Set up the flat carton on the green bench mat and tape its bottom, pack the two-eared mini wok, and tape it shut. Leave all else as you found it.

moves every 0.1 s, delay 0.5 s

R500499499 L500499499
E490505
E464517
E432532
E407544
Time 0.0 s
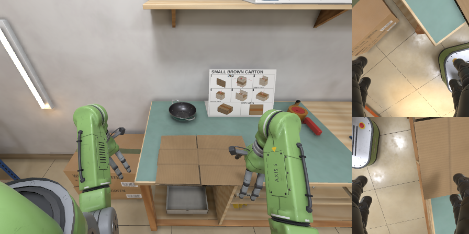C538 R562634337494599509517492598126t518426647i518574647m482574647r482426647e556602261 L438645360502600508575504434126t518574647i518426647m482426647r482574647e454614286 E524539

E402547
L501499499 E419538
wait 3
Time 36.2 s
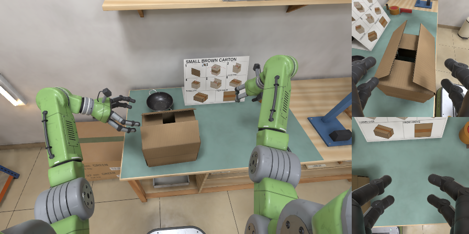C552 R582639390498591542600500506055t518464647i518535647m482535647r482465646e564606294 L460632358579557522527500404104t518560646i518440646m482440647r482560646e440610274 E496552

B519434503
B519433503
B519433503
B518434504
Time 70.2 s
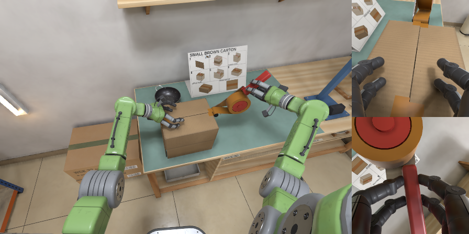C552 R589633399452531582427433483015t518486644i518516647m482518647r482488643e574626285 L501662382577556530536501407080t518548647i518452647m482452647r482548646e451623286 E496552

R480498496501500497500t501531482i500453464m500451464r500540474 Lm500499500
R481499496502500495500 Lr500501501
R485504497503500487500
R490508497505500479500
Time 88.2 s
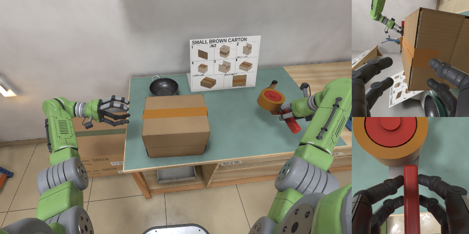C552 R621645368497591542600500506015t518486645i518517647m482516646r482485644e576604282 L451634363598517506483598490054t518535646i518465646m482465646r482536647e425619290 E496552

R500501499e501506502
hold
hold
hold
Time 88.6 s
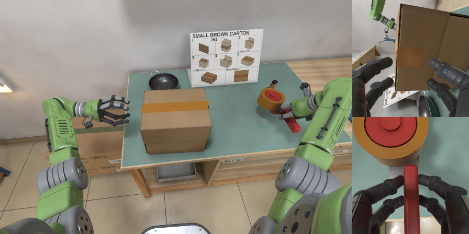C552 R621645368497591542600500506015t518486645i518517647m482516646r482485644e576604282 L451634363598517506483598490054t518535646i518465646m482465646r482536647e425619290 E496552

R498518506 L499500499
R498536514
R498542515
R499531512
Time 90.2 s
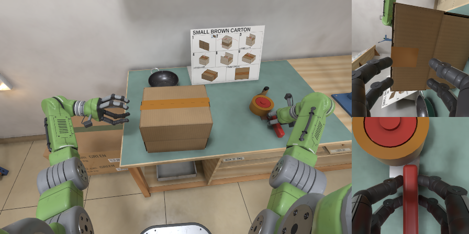C552 R621667376497590543600500506015t518485646i518516646m482516646r482485645e577611287 L451633363598517506483598490054t518535646i518465646m482465646r482536647e425619290 E496552

hold
R500500499t500524488i500460474m500465481r500537478
Rt500509497i500484494m500487496r500514495
Rt500499500i500500501m500500501r500500501
Rt500499500i500501500m500501500r500499500
Rt500499499i500501499m500501499r500499499
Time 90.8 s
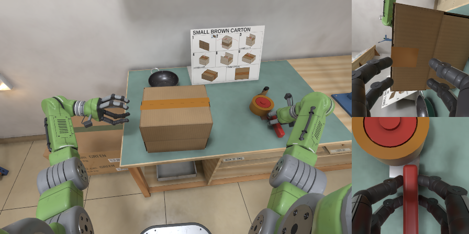C552 R621667376498590543600500506015t518485646i518516646m482516646r482485645e577611287 L451633363598517506483598490054t518535646i518465646m482465646r482536647e425619290 E496552

Rt500499499i500502499m500502499r500499499
Rt500495500i500505500m500506500r500495500
Rt500487500i500512500m500513500r500487500
Rt500489501r500489501
Ri500507500m500507500
hold
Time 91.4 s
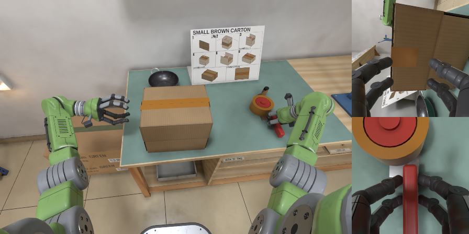C552 R621667377498591542600500506021t518482646i518518646m482518646r482482646e578611287 L451633363598517506483598490054t518535646i518465646m482465646r482536647e425619290 E496552

hold
hold
hold
R501480494t501494500i500506500m500506500r500494500
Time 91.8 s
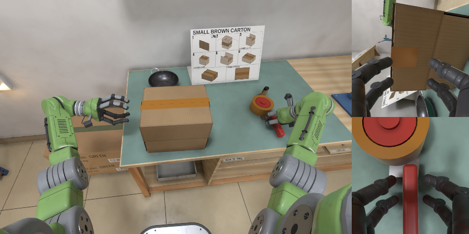C552 R621667376497591542600500506042t518471646i518529646m482529646r482471646e578611287 L451633363598517506483598490054t518535646i518465646m482465646r482536647e425619290 E496552

R500463490501499500500
R496458489504495499500
R489466490508490499500r500498500 L500499498
R481477492514484498500 L501500499501500500500
R474486494519478497500 L502500499
R470492495522475496500 L502500499501500499500
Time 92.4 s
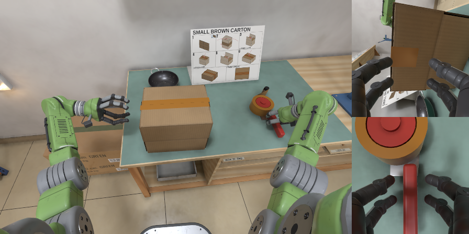C552 R621662375498590543600500506049t518467647i518532646m482532646r482468647e577611286 L451633363598517506483598490054t518535646i518465646m482465646r482536647e425619290 E496552

R469492496523474496500 L502499499501500499500
R468493496523473496500
R468493497524473497500 L501499499502500500500
R468494497524473497500 L502500499
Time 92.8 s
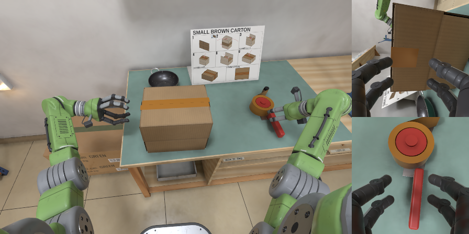C552 R616650372492584554597495522055t519464647i518535646m482536646r482465647e574610280 L451633363598517506483598491054t518535646i518465646m482465646r482536647e425619290 E496552

R469493497524473497500
R469493497524473496500 L502499499501501500500
R469493498524473496500 L502499499
R468493498524473496500 L502499500501500499500
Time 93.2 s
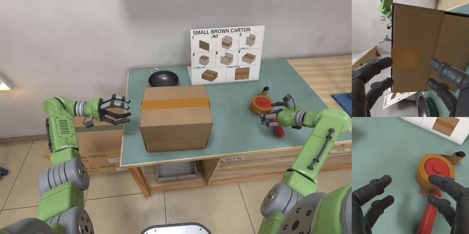C552 R603647372474565572583477551055t519464647i518535646m482536646r482465647e569617270 L452633363598516506484598492054t518535646i518465646m482465646r482536647e426620290 E496552

R468492498524473496500 L502500500501500499500
R469493498523473497500 L502500499502500500500
R469492499523473497500
R468492499524473496500 L501499499501500500500
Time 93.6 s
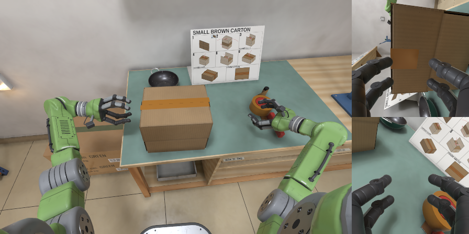C552 R589644371449542575558453566055t519464647i518535646m482536646r482465647e568622268 L453633363599516506484599494054t518535646i518465646m482465646r482536647e426620290 E496552

R468492499524473496500 L502499499501500499500
R468492499523473496500
R468491499523473496500 L501500499501501499500
R468491499523474496500 L501499499
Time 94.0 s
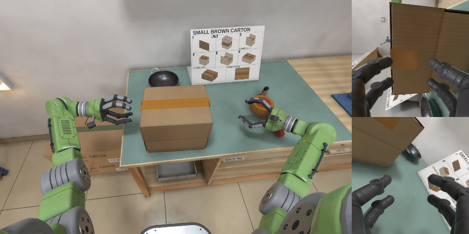C552 R575640370425523561529428563055t519464647i518535646m482536646r482465647e571624273 L454633363599516506485599496054t518535646i518465646m482465646r482536647e426620290 E496552

R467491500523474496500 L502499499502500500500
R467491500523474495500
R469491500521475495500 L501500499501500500500
R480494499513484497500 L501500499
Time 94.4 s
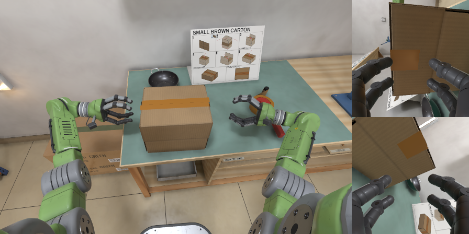C552 R562637369407512535504409542055t519464647i518535646m482536646r482465647e575622283 L454633363599515507486599497054t518535646i518465646m482465646r482536647e427621290 E496552

hold
hold
hold
hold
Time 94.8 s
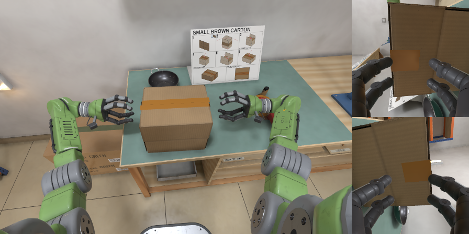C552 R548634369401512503488401508055t519464647i518535646m482536646r482465647e576614297 L455633363599514506486599499054t518535646i518465646m482465646r482536647e427621289 E496552

hold
L500499499
hold
hold
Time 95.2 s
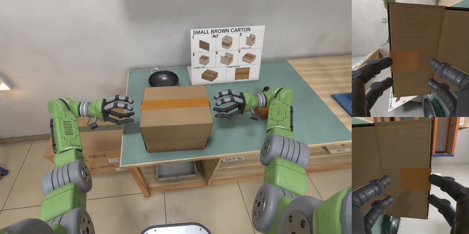C552 R545633369401514494486401499055t519464647i518535646m482536646r482465647e575610303 L455633363599514506486599499054t518535646i518465646m482465646r482536647e427621289 E496552

L500499499
hold
R499501498501500501500 L502501499500500498500
R497509496500501506500 L512510500501501493500
R493517494500501512500 L521518500502501488500
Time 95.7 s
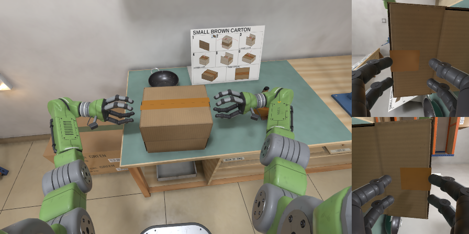C552 R545633369401514494486401499055t519464647i518535646m482536646r482465647e575610303 L455633363599514506486599499054t518535646i518465646m482465646r482536647e427621289 E496552

R489515495500501510500 L523514501501501489500
R486505497500500505500 L519505500
R486496497500500502500 L515497499500500498500
R488491497499500501500 L511492498499500499500
R493484498491500500500 L507484499492500499500
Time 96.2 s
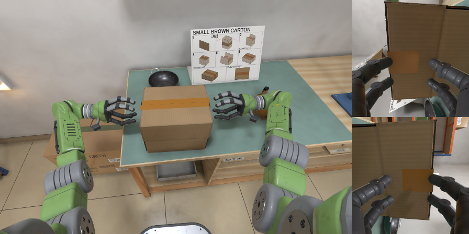C552 R544635368400508495492400499055t519464647i518535646m482536646r482465647e575611303 L459636363600508505492600500054t518535646i518465646m482465646r482536647e428622290 E496552

R493478498482499499500m500501501 L507478500483500499500i500499501
R493477498473499499500i500501501 L506476500473500498500
R493480499466499499500r500501501 L506478500466500498500r500499501
R494487499462499498500e497491502 L507486500463500498500t500500501i500498501e503497500
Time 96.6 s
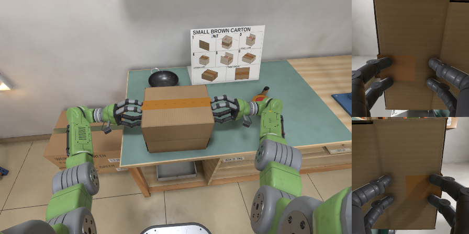C552 R539637367400500495500400499055t519464647i518535646m482535646r482464646e572615302 L466637363600500505500600500054t518535646i518465646m482465646r482536646e431625289 E496552

R494492500462499498500t499500500i500501501m500501501r500501501e498498503 L507492501462501497500e502494503
R494496501462499498500m500501501e497503502 L507496502462501497500i500498502m500499501e502491504
R494496502461499498500i500501501m500501501e498499504 L507496503462500498500e502494503
R494497501461499498500m500501501 L508497502462500498500r500499501
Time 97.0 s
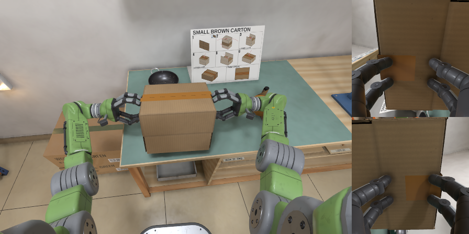C552 R539629367400500496499404527055t519464647i518535646m482535646r482464646e572613300 L466629364600500505502596472054t518536646i518465646m482465646r482536646e431623289 E496552

R494497501462499498500i500500502m500501502r500501502e498498504 L508497501462500498500i500497501
R494499501462499498500 L508499501462500498500t500501500
R494502500462499498500e498503504 L508502501462500498500
R493506501461499498500e498503504 L508506502462501497500
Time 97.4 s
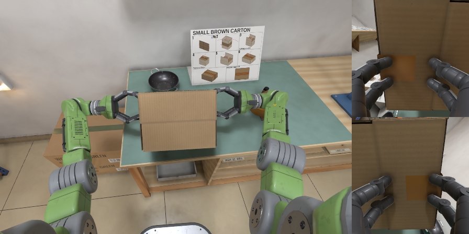C552 R539627368400501496496432573056t518465646i518536646m482535646r482464646e572611301 L466627364600500505504568427054t518535647i518465646m482465646r482536646e431621290 E496552

R493510501461500499500r500499501e498505505 L508510502462501497500
R493512501462500499500i500499500e498502506 L508512502462501498500
R493513500462499498500e498504506 L508513501462501498500
R493512500462499498500e498507506 L508512501462501498500e501490508
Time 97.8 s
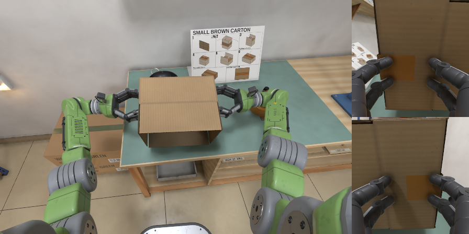C552 R540626369400501495495479598056t518465646i518536647m482536647r482465647e573609302 L466626366600500505505521402054t518535647i518465647m482464647r482535646e431619290 E496552

R493512501461500498500m500500499r500498501e498505506 L508512501462501498500r500501501e501494508
R493512501461500499500i500499500m500500499e499502507 L508512502462501497500m500501500e502496508
R494512501462500499500e499503507 L509513502462500497500i500499501m500502500r500502501e502503507
R494513502462500498500i500499500 L509513502462500498500
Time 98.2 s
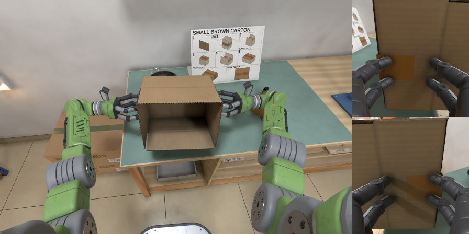C552 R540631370400500496496532595056t518465646i518536647m482536647r482466647e573610304 L467631367600500505505467406056t518536647i518464647m482463647r482534646e431617292 E496552

R494513502461500498500m500500501 L509513502462501498500i500500501r500503502
R494513502463500497500r500499501 L508513503463500499500m500503500
R494514502466501496500 L508514502466500500500
R494509501478501496500 L507509501478500501500r500503502
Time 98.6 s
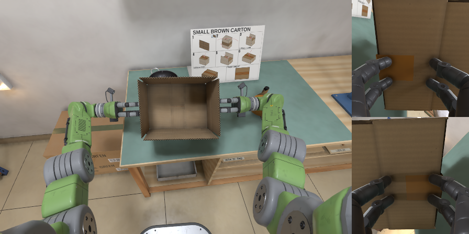C552 R541635371400500495497577564055t518465646i518536647m482535646r482465647e574610307 L467635368600499505503423436056t518536647i518463647m482463647r482534646e430613295 E496552

R494504500r500498501 Lm500501500r500504502
L507500499m500499500
Rt501500500i500501500r500497501 Li500501500r500505502
R494503499500500497500 L506502499499500503500r500506502
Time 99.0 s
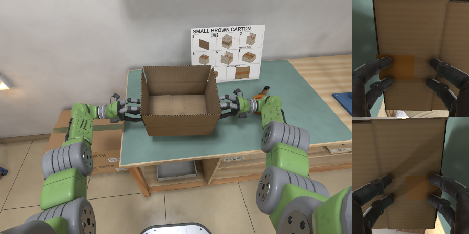C552 R541640373400501495500599517056t518465646i518536647m482536647r482465647e576605311 L467640369600500505501401483056t518536647i518464647m482464647r482534646e429610298 E496552

R497518500499501486500r500496502e493519489 L503517499497500513500e505512493
R500533500498501475500m500499500 L500533499496500524500t500499500
R501536500499501475500t501498501r500495502 L500536499496499526500r500507501
R500528500500501480500r500493502 L501528499498499520500t500501500i500501499r500508501
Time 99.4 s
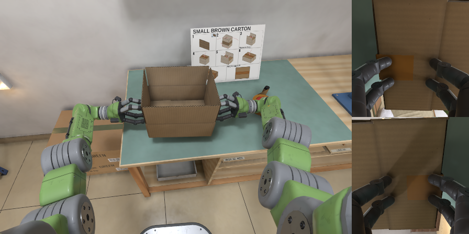C552 R541642373400502495502600504054t518465646i518535647m482537647r482466646e577604313 L468642370600501505501400496057t518536647i518463647m482465647r482533646e429609300 E496552

R501521499500500487500t500495501r500492502 L499521499499500513500r500509501
R504513500501500491500t500493502r500491502 L495514499500500509500t500504501r500510501
R513506500501500494500r500491502 L486505499500500506500r500510501
R521500500500501496500 L479499497500500504500
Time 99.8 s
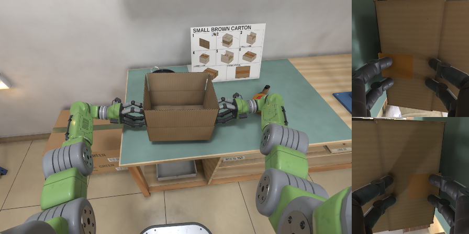C552 R543650373403522495522598502052t518468646i518536647m482536647r482468646e576607310 L466650370598521505521402500054t519534646i518464647m482465647r482532647e429611298 E496552

R517496500t500501500r500501500 L483497497t500499500r500499499
R506497499500500499500t500503499r500504499 Lr500495499
Rr500505498 L499499499r500494499
hold
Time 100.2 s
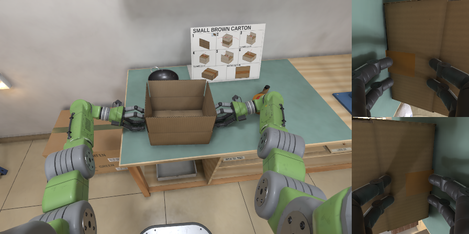C552 R545658374407537495536593503057t519463647i518536647m482536647r482463648e575610309 L464658370593536505536407501055t519536647i518465646m482465647r482538647e430612297 E496552

hold
hold
R502482499512496495500 L498483498511505506500t500495500i500505500m500505500r500495500
R503466498524491491500e495501492 L496466498522509512500e508500487
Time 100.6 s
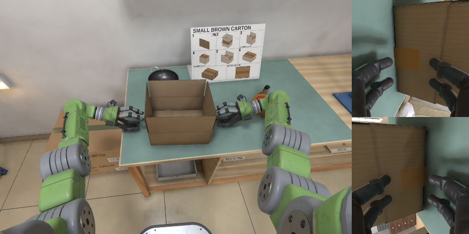C552 R550658374408539495539592502056t519464647i518536647m482536647r482462648e578608310 L459658369592538505538408501055t519536647i518465646m482465647r482539647e428611297 E496552

R504456497530488489500 L495456497528512515500t500495500m500505500r500495500
R503457496529487489500 L496458496528512515500t500496500i500504500m500505500r500495500
R501459498528486490500 L495463499526512514500t500493498i500510498m500510498r500490498
R499461500527483491500 L495469501523513513500t500498500i500502500m500502500r500498500
R497464500525480492500 L494477502519513512500r500499500
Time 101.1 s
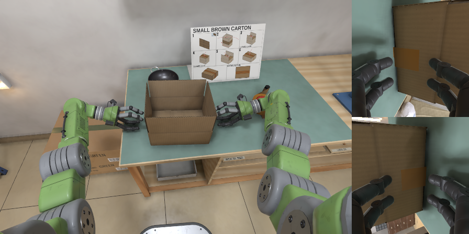C552 R551656374409541496541591508055t519465647i518536647m482536647r482464646e577608308 L458656369591540505541409496053t519535647i518466646m482465647r482535647e428610296 E496552

R495465500523477492500 L494482502517513511500r500502501
R493465499522476492500 L494484501516513511500
R492464498522476491500 L494483501516513512500
R489466498521477491500 L494484501516513512500
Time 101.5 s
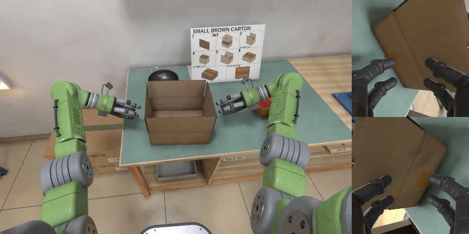C552 R552639374417556501549571551055t519465647i518536647m482536647r482464646e573607303 L456640369582557510554429455040t519528646i518472646m482472646r482528646e432610291 E496552

R484470498519479491500 L494485501515512511500
R469480497515482490500 L494486502514511511500
R453489496511486489500e485496500 L494487502514511510500e501501504
R442495496509489488500 L495487501514511510500
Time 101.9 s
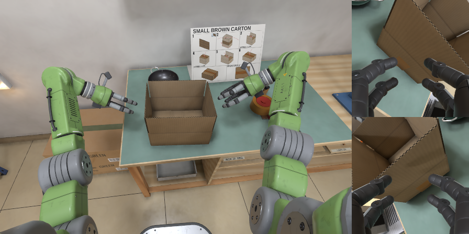C552 R551625374425566498535542584055t519465647i518536647m482536647r482464646e571598304 L454632370574567512553453430040t519528647i518472646m482472647r482528647e433607291 E496552

R438498496507491488500e464502496 L495488500513510509500
R444505495506492489500 L495487501512509509500
R456515496505494491500 L496490500511509508500
R471528497503497494500e482517496 L497490500510509508500
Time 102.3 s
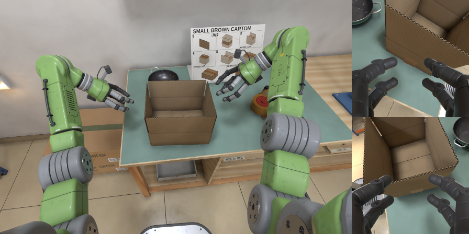C552 R544614373436576497511514598055t519465647i518536647m482536647r482464646e564586303 L451627371564575515545479413040t519528647i518472646m482472647r482528647e433605292 E496552

R483538498501499496500 L498491500510508508500
R489544499500500497500 L498491501510507507500
R491542499501500497500 L497492500509506506500e501497497
R494527498 L498493500505504504500e501494498
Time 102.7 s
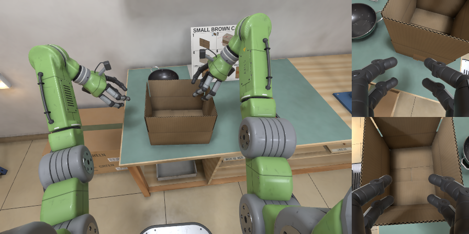C552 R521613372450587497498502600055t519465647i518536647m482536647r482464646e551586302 L449621372557580521533502406040t519528647i518472646m482472647r482528647e434605293 E496552

L499497499502502502500e500496500
hold
hold
hold
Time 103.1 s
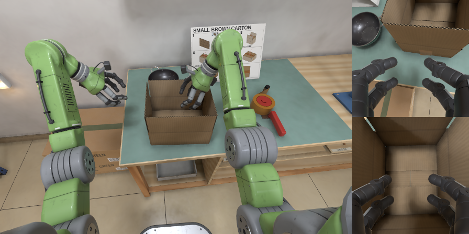C552 R511628372457590497495500600055t519465647i518536647m482536647r482464646e545595300 L447617373551582527521519404040t519528647i518472646m482472647r482528647e435606293 E496552

hold
R501499499
R502499500
hold
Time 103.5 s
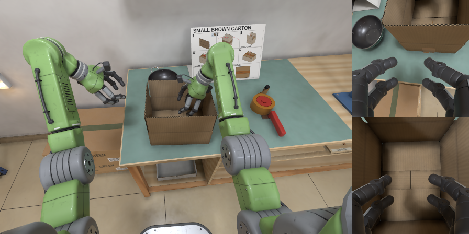C552 R510635372458591498495500600055t519465647i518536647m482536647r482464646e544600299 L446616373549582529516524404040t519528647i518472646m482472647r482528647e435604292 E496552

R501499499
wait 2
Rt500496501i500503501m500504500r500497501
Rt500479501i500520501m500521500r500480501
Rt500456495i500545495m500545495r500455495
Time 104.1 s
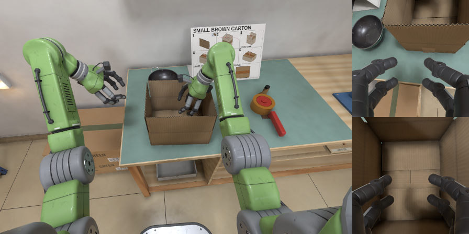C552 R510635372458591498495500600055t519465647i518536647m482536647r482464646e544600299 L446616373549582529517524404040t519528647i518472646m482472647r482528647e435604292 E496552

Rt500445484i500556485m500555486r500443485
Rt500456480i500548481m500547481r500452481
Ri500528484
Rt500490492m500512491
R500499499i500507494m500509493r500491493
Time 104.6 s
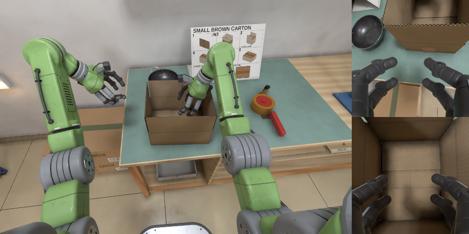C552 R510635372458591498495500600078t519452648i518546648m482547648r482454648e544600299 L446616373549582529517524404040t519528647i518472646m482472647r482528647e435604292 E496552

Rt500494494i500506494m500509492r500490491
Rt500497496i500506494m500510492r500490491
Rt500497497i500506494m500510491r500489490
Rt500497496m500511490r500488489
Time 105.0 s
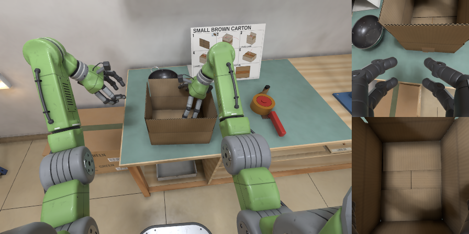C552 R510635372458591498495500600126t519407634i518598633m482596634r482405635e544600299 L446616373549582529517524404040t519528647i518472646m482472647r482528647e435604292 E496552

Rt500499499i500501499m500504496r500495495
Rt500503503i500496503m500499500r500499499
Rt500511510i500487510m500490507r500508506
Rt500522516i500479514m500482512r500517511
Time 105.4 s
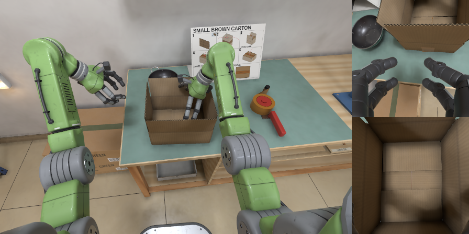C552 R510635372458591498495500600126t519400628i518601629m482598632r482403633e544600299 L446616373549582529517524404040t519528647i518472646m482472647r482528647e435604292 E496552

Rt500522515i500478513m500480512r500521512
Ri500483509m500484509
hold
hold
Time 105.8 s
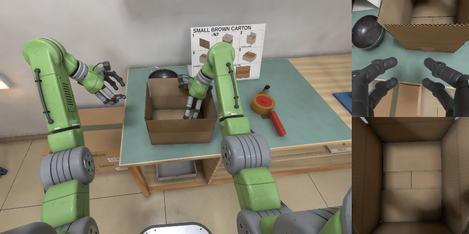C552 R510635372458591498495500600126t519402630i518598631m482596633r482404633e544600299 L446616373549582529517524404040t519528647i518472646m482472647r482528647e435604292 E496552

Ri500499501
R501494499 L500498502501500501500
R504473499499500502500 L500495516502501507500
R508452499499500503500 L500492531504502513500
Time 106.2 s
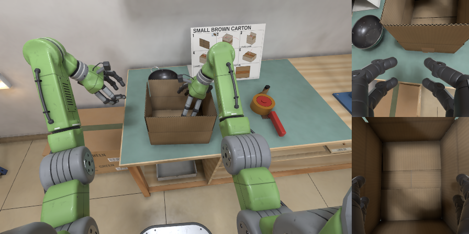C552 R510635372458591498495500600126t519425646i518576645m482576646r482424645e544600299 L446616373549582529517524404040t519528647i518472646m482472647r482528647e435604292 E496552

R515446500500500505500 L500491538505502516500
R524456501499500507500 L500492537505502516500
R540472501499500510500 L500492532505501515500
R553486501499500513500e531493506 L500492529506501514500e507494513
